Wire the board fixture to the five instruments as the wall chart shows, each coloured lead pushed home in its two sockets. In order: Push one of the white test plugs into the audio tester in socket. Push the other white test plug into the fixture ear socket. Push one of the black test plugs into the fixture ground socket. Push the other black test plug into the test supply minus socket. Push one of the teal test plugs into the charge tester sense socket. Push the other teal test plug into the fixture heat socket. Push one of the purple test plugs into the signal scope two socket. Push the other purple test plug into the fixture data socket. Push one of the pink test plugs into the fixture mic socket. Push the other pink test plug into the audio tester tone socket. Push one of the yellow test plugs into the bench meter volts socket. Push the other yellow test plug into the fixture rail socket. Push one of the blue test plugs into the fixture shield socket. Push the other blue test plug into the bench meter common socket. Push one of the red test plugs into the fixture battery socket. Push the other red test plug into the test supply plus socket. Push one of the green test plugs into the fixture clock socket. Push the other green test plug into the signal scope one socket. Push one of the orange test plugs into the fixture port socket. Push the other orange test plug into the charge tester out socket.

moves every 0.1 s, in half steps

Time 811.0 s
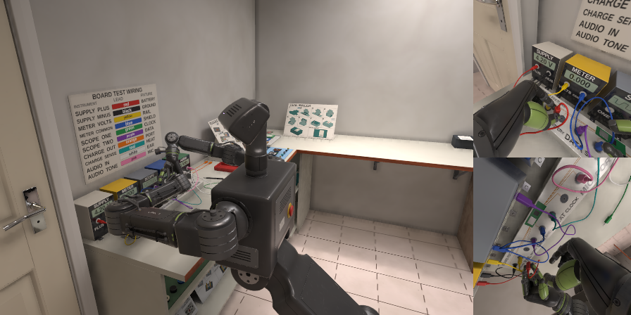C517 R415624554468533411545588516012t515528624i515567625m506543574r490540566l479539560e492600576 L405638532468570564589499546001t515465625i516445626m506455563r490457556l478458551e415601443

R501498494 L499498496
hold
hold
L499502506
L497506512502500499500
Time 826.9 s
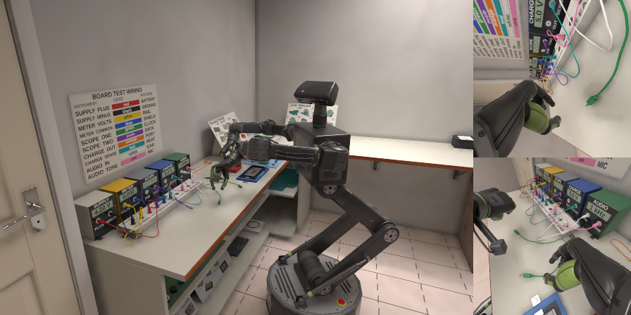C517 R488633637531582452407516468012t515528624i515567625m506543574r490540566l479539560e550603720 L474636568491570430600509495012t515472624i515434626m506456575r490459565l479461559e519580528

L502510503500502500500
L503524510500504500500
L503540518498506501500
L505548524498508501500
L505554524500510500500e495526524
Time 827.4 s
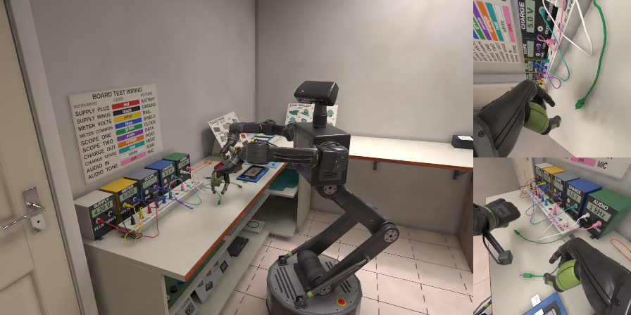C517 R488633637531582452407516468012t515528624i515567625m506543574r490540566l479539560e550603720 L474644572487570429599509491012t515472624i515434626m506456575r490459565l479461559e518585532

L504552519500510500500
L503540510
L502524503
L503512500
hold
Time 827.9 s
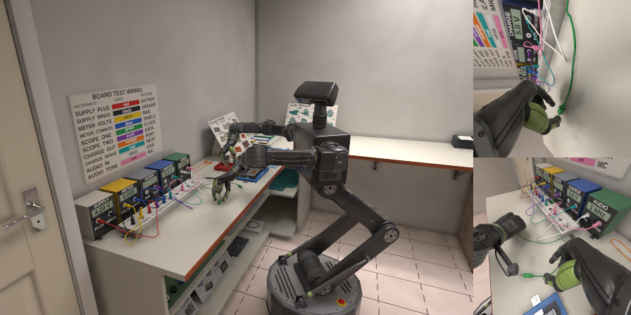C517 R488633637531582452407516468012t515528624i515567625m506543574r490540566l479539560e550604720 L475654575484570430599509487012t515472624i515434626m506456575r490459565l479461559e518590535

hold
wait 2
L500498497
L500502497
L500506497
L500506497
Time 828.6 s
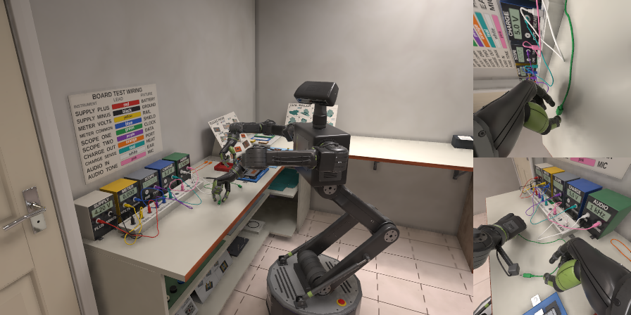C517 R488633637531582452407516468012t515528624i515567625m506543574r490540566l479539560e550604720 L474655575484570430599509486012t515472624i515434626m506456575r490459565l479461559e518591535

L502506499
L503508498
L503508498
L502506499
L502506499
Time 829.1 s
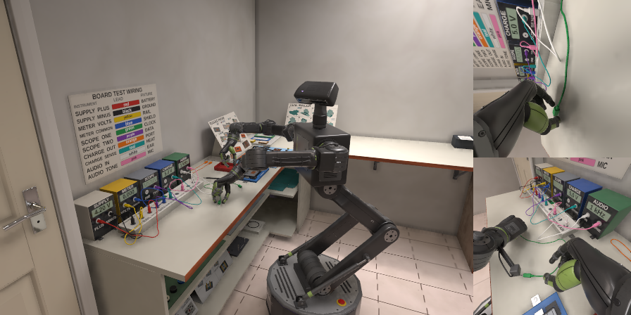C517 R488633637531582452407516468012t515528624i515567625m506543574r490540566l479539560e550604720 L474657575484570430599509486012t514472624i515434626m506456575r490459565l479461559e518593535

L502498499
Lt503500501
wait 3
Lt502500500
hold
Lt503500500
hold
hold
Lt502495500i501506500
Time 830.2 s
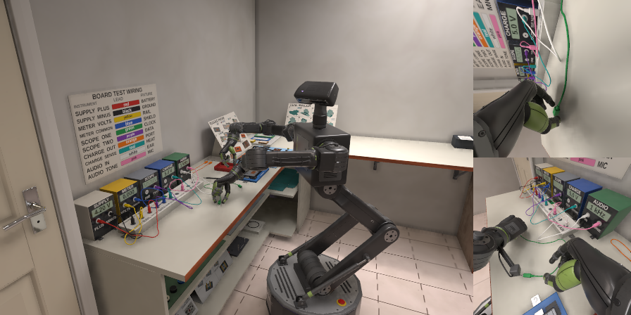C517 R488633637531582452407516468012t515528624i515567625m506543574r490540566l479539560e550604720 L474657575484570430599509486012t514472624i515434626m506456575r490459565l479461559e518592535

Lt501495500
Lt501494500i501506500
Lt501495500i501506500
L500498497t501495500i501506500
Lt501494500i500506500
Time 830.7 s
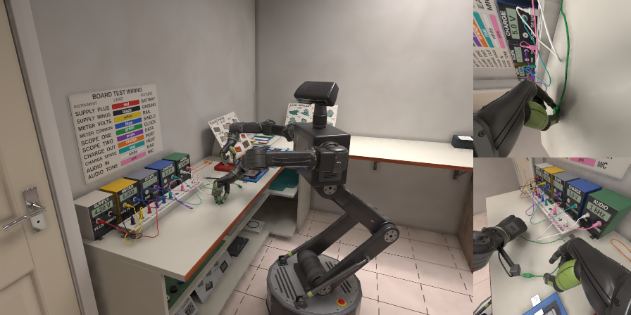C517 R488633637531582452407516468012t515528624i515567625m506543574r490540566l479539560e550604720 L474657575484570430599509486002t514466625i516442626m506456574r490459565l479461559e518592535

Lt501495498i500506498
Lt502489496i502511495m500500497r500500498l500499498
Lt502488496i502512495r500500497l501500497
Lt501491497i501507497m500500497l501499497
Lt501492498m500500497r500500497l501499498
